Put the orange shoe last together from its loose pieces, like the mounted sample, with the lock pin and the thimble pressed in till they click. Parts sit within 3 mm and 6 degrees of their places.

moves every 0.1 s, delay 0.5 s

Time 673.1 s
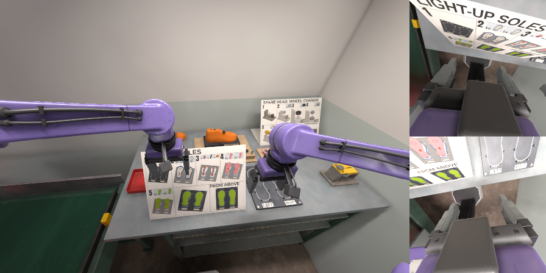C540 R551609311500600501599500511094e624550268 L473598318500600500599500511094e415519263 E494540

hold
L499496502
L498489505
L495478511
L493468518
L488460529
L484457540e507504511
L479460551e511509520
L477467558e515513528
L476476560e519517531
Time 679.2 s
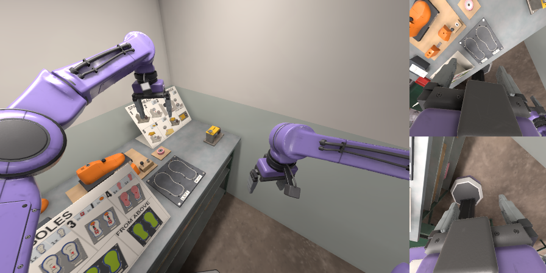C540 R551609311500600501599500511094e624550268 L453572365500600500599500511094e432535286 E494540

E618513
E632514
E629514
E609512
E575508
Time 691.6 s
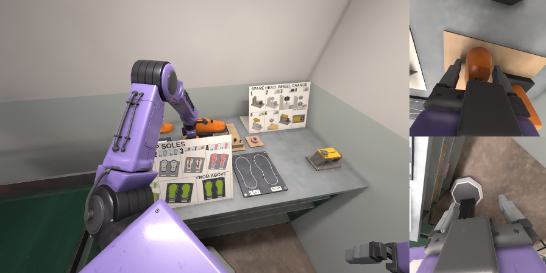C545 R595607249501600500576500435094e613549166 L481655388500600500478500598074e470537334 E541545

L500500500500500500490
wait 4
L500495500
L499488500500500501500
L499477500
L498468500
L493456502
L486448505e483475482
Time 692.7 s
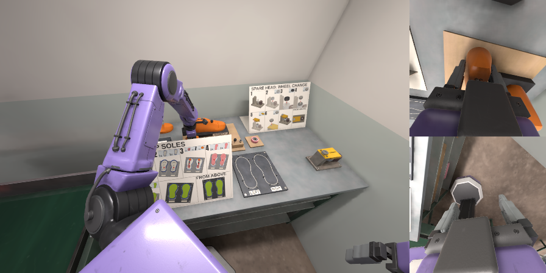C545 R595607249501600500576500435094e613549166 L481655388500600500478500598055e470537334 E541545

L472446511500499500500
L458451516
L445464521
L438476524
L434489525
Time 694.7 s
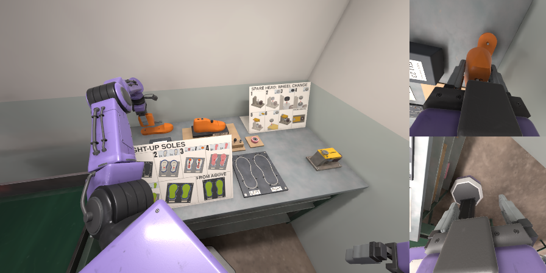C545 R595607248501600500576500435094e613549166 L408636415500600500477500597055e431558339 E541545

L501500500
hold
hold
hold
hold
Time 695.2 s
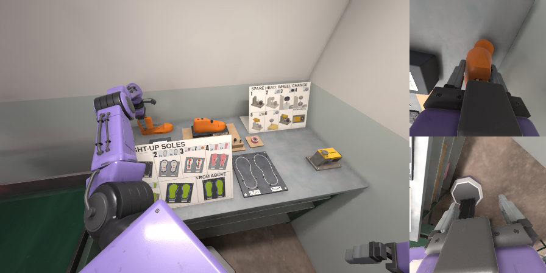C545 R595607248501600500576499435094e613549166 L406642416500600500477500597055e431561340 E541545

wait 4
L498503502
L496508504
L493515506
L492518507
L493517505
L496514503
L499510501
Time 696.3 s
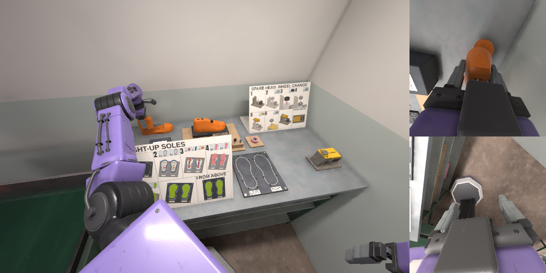C545 R595607249501600500576499435094e613549166 L406643417500600500477500597055e431564341 E541545

L500508500
L500505499
L500504499
hold
hold
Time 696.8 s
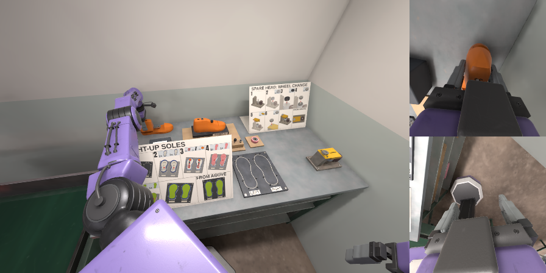C545 R595607248501600500576499435094e613549166 L403650419500600500477500597055e432577342 E541545

hold
L500499500
L501501500500500500516
hold
hold
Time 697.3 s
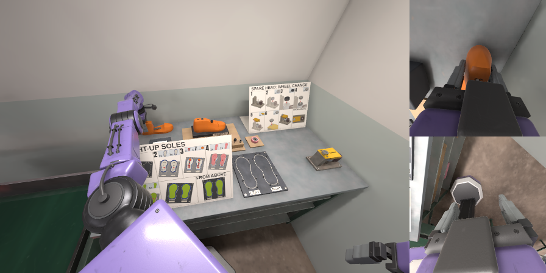C545 R595607248501600500576499435094e613549166 L403653419500600500477500597055e432579342 E541545

hold
L499499500
L499492500
L500482500
L501467500
L503456499500502500500
L515456496499510500500
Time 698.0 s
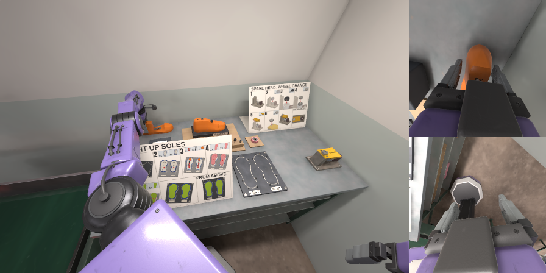C545 R595607249501600500576499435094e613549166 L403653419500600500477500597071e432580342 E541545

L528462493499520501500
L541471490499529501503
L550479488500536501500
L556487486499540500500
L559492486499542500500
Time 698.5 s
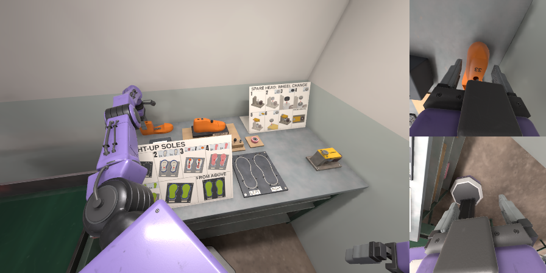C545 R595607249501600500576499435094e613549166 L403641419500600501478499598071e431566341 E541545

L559496486499542500500
L559498487499542499500
L559499487499541499500
L559499487499541499500
L559499487500541500503
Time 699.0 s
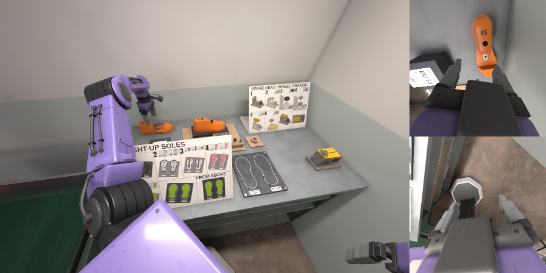C545 R595607249501600500576499435094e613549167 L423631415499600500526500596074e435545336 E541545

L559499486500542500500
L559500486500542500500
L559500486499541499500e511499502
L559500487499541499500e511502504
L559499487499541499500e513503504
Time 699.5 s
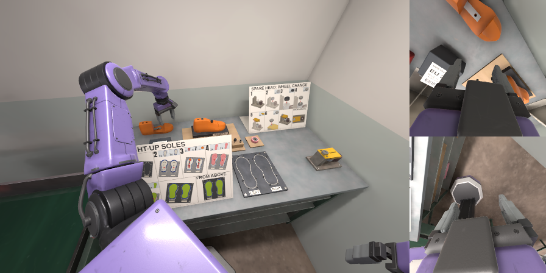C545 R595607249501600500576499435094e613549166 L449630409499600500579501561076e441538334 E541545

L558499487500542500503e517504505
L559499487500541500500
L559500487500541499500
L559500487500541499500
L558502487499541499500
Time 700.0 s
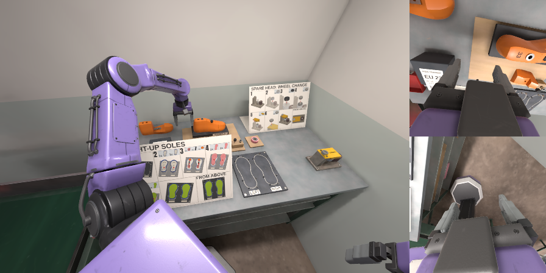C545 R595607249501600500576499435094e613549166 L476630403499600500600501501077e447537335 E541545

L558503486500542500500
L556505487500540500503
L553507488500537499500
L546510490500532499500
L538515491500527499500
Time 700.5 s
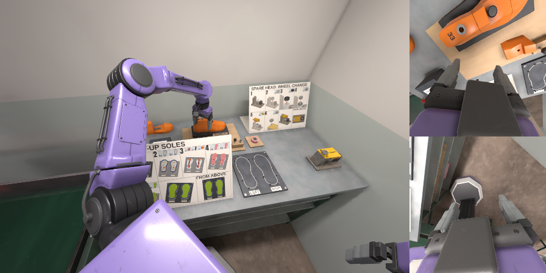C545 R595607249501600500576499435094e613549166 L505630397499600500576500435080e458539337 E541545

L528518494500520499500
L517520496500512499500
L508517498e505513505
L502513500500502500500
L500508500
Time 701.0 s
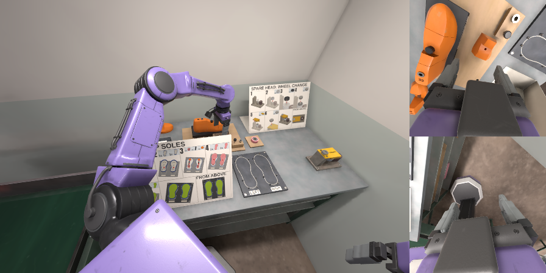C545 R595607249501600500576499435094e613549166 L525633392499600500534500406083e471546339 E541545

L499505500
hold
hold
L500500500
hold
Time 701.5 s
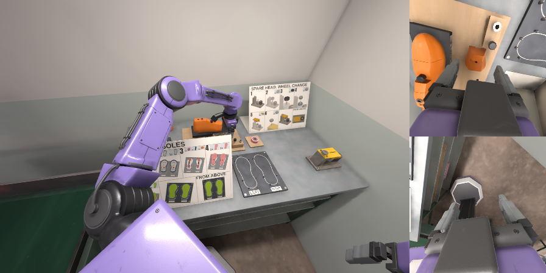C545 R595607249501600500576500435094e613549166 L532640391499600499520499402083e474551341 E541545

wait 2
L500506501501499500500
L501513501501499499500
L500523501
L500529501
L500531501
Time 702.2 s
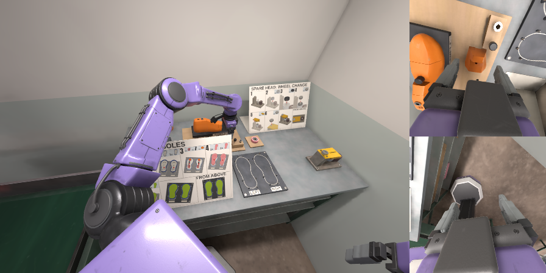C545 R595607249501600500576500435094e613549166 L532641391500600499520500402083e474551341 E541545

L500528501
L500521500
L499514500
L500508500
L500505499
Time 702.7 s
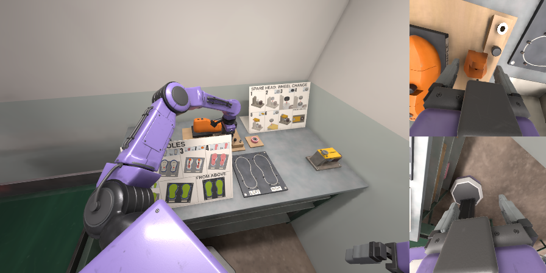C545 R595607249501600500576499435094e613549166 L532651391500600500521500402083e476556342 E541545

hold
L500501500
L500500500
L500500500500500500460
L500500500500500500460
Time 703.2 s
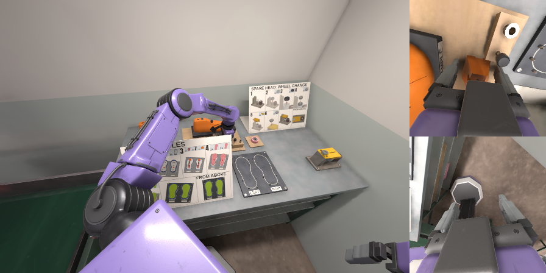C545 R595607249501600500576500435094e613549166 L532657391500600500521500402083e478560343 E541545

L500500500500500500460
L500500500500500500490
L500500500500500500490
L500500500500500500490
hold
hold
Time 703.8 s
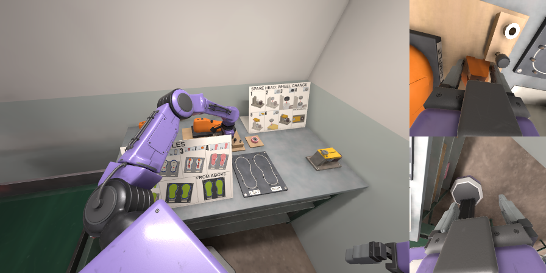C545 R595607249501600500576500435094e613549166 L532658391500600500521500402065e478560343 E541545

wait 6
L499495500
L499488500
L496478501500497500500
L491469502500493501500
L479460506500483501500
L468454509499474500500
L457452512499466500500e466469494
L452453513499461500500e464470492
L449455514500459501500e466473490
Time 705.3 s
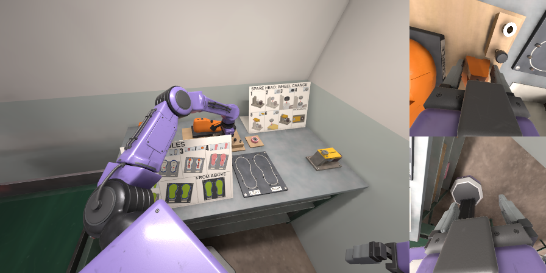C545 R595607248501600500576500435094e613549166 L530652392500600500524500403065e476556342 E541545

L449457514500458501500e470475488
L449460515500458501500e474478488
L448462515499458500500e477480488
L448466515499458500500e480483488
L448470515500458500500e482487489
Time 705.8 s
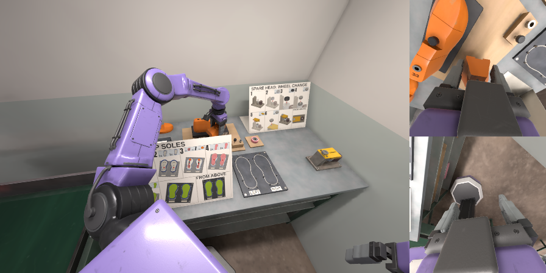C545 R595607248501600500576499435094e613549166 L511630397500600501572500430065e462542339 E541545

L448476515500458501500
L448481515500458501500
L448486514499458501500
L449491514500458500500
L449496515500459500500
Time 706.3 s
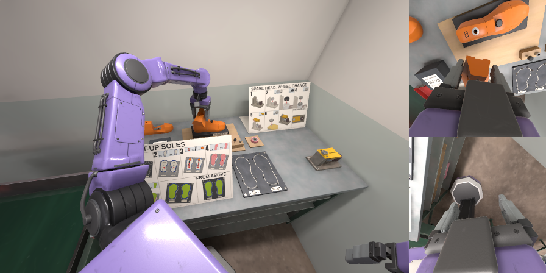C545 R595607248501600500576500435094e613549166 L490615403501600500598499481065e451534333 E541545

L449501515500459500500
L449506515500459501500e491510506
L449510514500459501500
L449515514500459501500
L449517514500459500500
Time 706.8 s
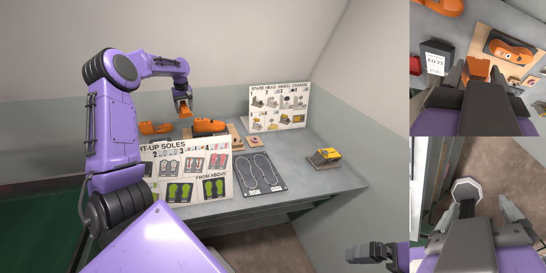C545 R595607249501600500576500435094e613549166 L465610410501600500587500550065e447532331 E541545

L449520514501459500500
L450522514501459500500
L453524514501462501500
L457525513500465501500
L464527511500471501500
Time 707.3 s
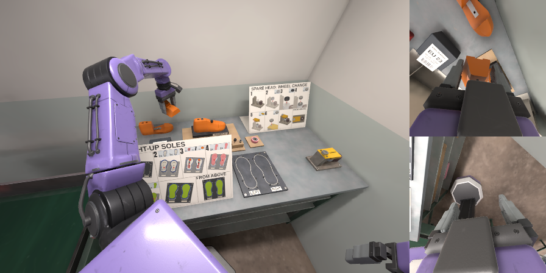C545 R595607249501600500576500435094e613549166 L445615416500600499545501589065e443538335 E541545

L472527508501477500500
L482526505501485500500
L491522503
L497516501
L500511500
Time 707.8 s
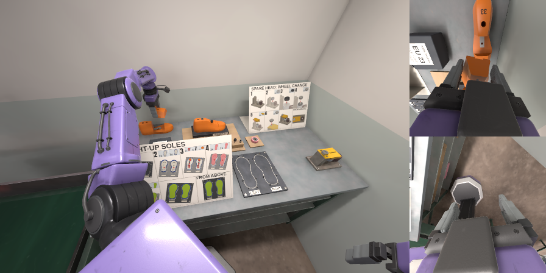C545 R595607248501600500576500435094e613549166 L424625421500600499489501599065e440553341 E541545

L501506500500500500500
hold
hold
hold
hold
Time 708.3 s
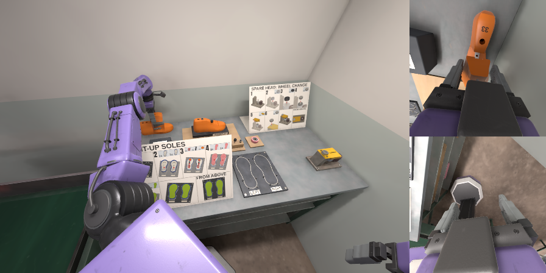C545 R595607248501600500576500435094e613549166 L419635423500600500476500597065e439562343 E541545

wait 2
L500505499
L500511499501499500500
L498518498
L496521499
L496522499
L497520499
L498517499
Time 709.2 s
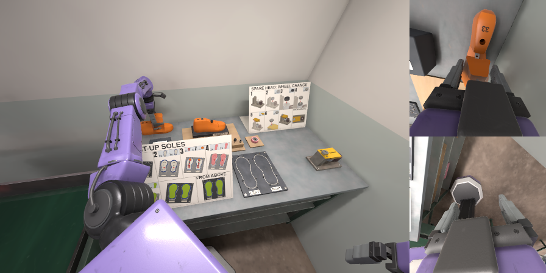C545 R595607249501600500576499435094e613549166 L420637423500600500476500597065e439563343 E541545

L499515499
L500514500500500500500
L501514500
L501513500
L501511500
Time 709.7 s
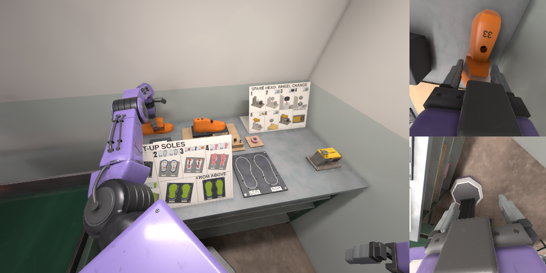C545 R595607248501600500576499435094e613549166 L419646422500600500475500597065e439568344 E541545

L500508500
L500506500
L500505500
L500504500
L500502500
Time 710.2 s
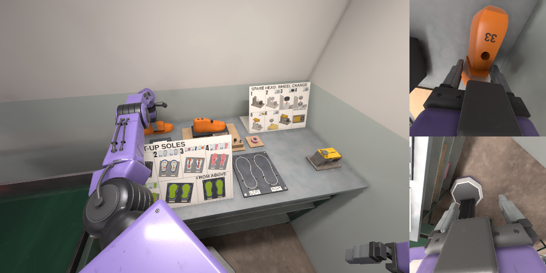C545 R595607248501600500576499435094e613549166 L419653422500600500475500597065e440573344 E541545

hold
hold
L500502500500500500516
L500500500499500500500
L500493500
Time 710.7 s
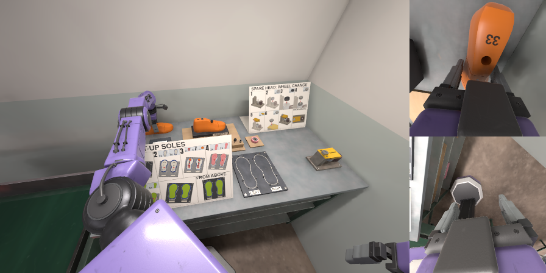C545 R595607249501600500576500435094e613549166 L419655422500600500475500597065e440576345 E541545

L500482500
L500467500
L502454499
L511443497500501500500
L523440493500502500497
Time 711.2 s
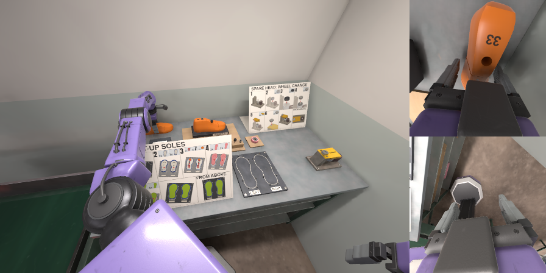C545 R595607248501600500576499435094e613549166 L419655422500600499475501597081e440577344 E541545

L542447488500503500500
L557461483500503500500
L569476480499504500500
L573487478499504500496e529462486
L575495478499505500500e531471488
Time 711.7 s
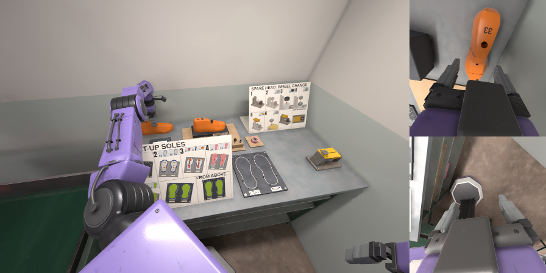C545 R595607249501600500576499435094e613549166 L422635422500600500476500597078e440559342 E541545

L576500478499505500500e532477489
L576502478499505500500e535483491
L576503478500505500496e535487491
L575503479500505499500
L575503479500505499500
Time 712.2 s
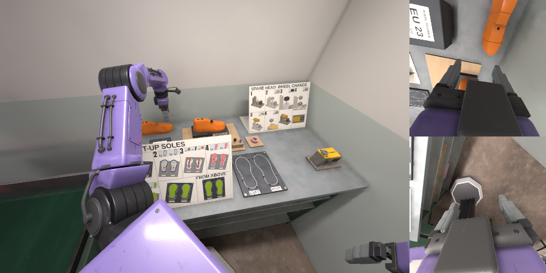C545 R595607249501600500576499435094e613549166 L453624413500600500483500599074e450538336 E541545

L574502479499504499500
L574502479499504500495
L574503479500504500500
L575503479500505500500
L575504478500505499500
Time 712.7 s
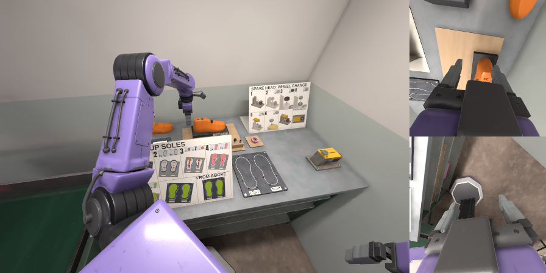C545 R595607249501600500576499435094e613549166 L483625405500600500489500599070e466532332 E541545

L573506479500505499497
L568509481500504499500
L561512483500504499500
L551515486500503499500
L540518489500503499500
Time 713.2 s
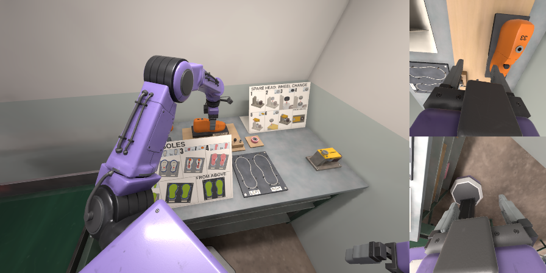C545 R595607249501600500576499435094e613549166 L517626396499600500496500600065e484534328 E541545

L525520493
L512520497
L504516499
L501511500
L500506500
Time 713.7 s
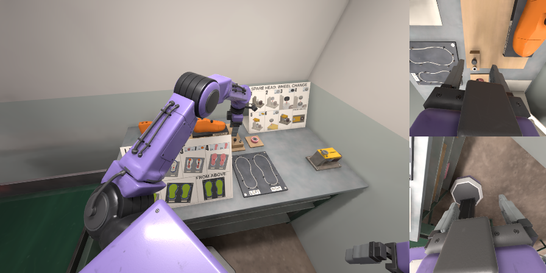C545 R595607249501600500576499435094e613549166 L543632388500600500502500600062e498543326 E541545

L499503500
hold
hold
hold
L500508500500500501479
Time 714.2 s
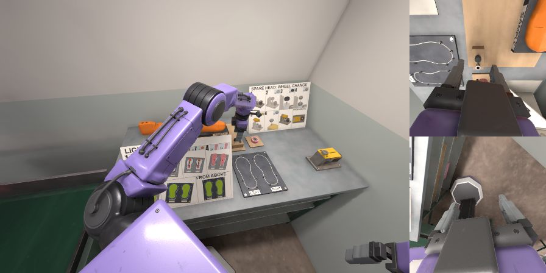C545 R595607249501600500576499435094e613549166 L546639387500600500503500600062e500548327 E541545

L500515500
L500519499
L500516500501500500500
L500511500
L500507500
hold
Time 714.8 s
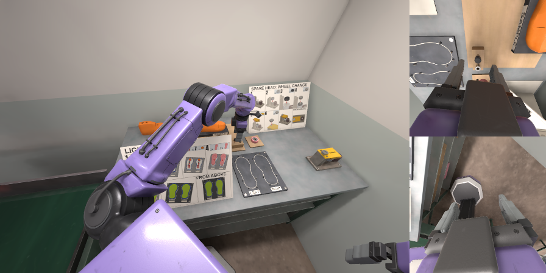C545 R595607249501600500576500435094e613549166 L546640387500600500503500600040e501550327 E541545

hold
hold
L500500500500500500460
hold
hold
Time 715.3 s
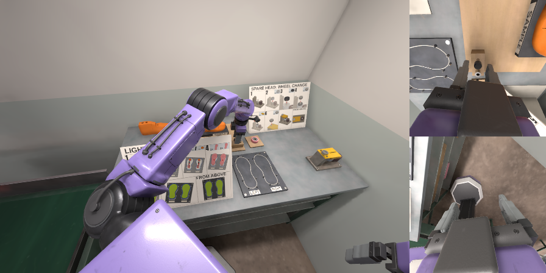C545 R595607249501600500576500435094e613549166 L546646387500600500503500600041e502552327 E541545

hold
hold
hold
L500496500
L500491500499500499500
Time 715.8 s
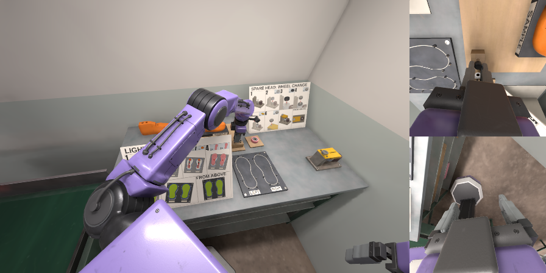C545 R595607249501600500576500435094e613549166 L546646387500600500503500600017e502552327 E541545

L500484500
L498478500e492487500
L494472499
L487468499500499500500
L472469497500498500500
L456473496500497501500
L441478495500497501500
L432483495499496501500
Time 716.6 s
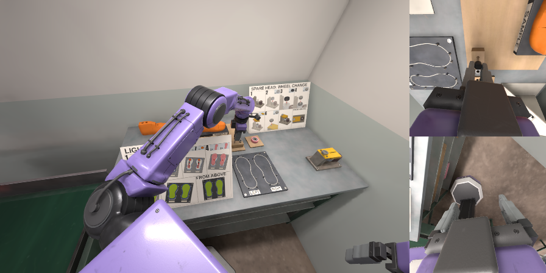C545 R595607249501600500576500435094e613549166 L546639387501600500503500600017e500548327 E541545

L427487495499496500500
L426490494499496500500
L426491496499496501500
L426491499499495501500e458481494
L426491505500495501500e458486497
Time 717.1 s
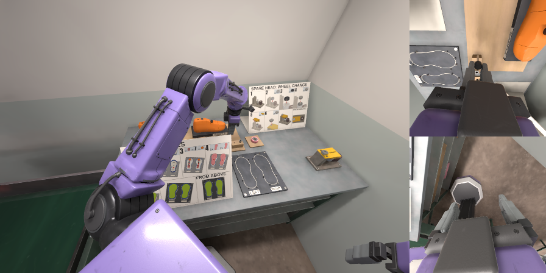C545 R595607249501600500576500435094e613549166 L530628386501600501499499600017e488531323 E541545

L426492510500495501500
L427492516500496501500
L428492522499496501500
L431492528500496501500
L433492533500495501500e469514514
